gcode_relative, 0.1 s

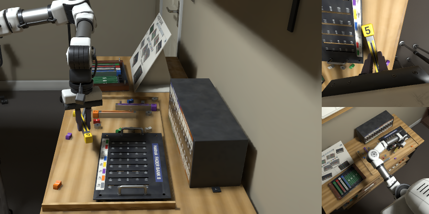R 663 -310 899, 0 0 -100, -93 -37 0, 15. Base. Camera 874 -1287 1462, 2 89 -45, 100 0 5

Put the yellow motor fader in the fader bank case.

G91 G1 X-0.8 Y26.6 Z-0.3 A0.0 B0.0 C3.4 S0.0
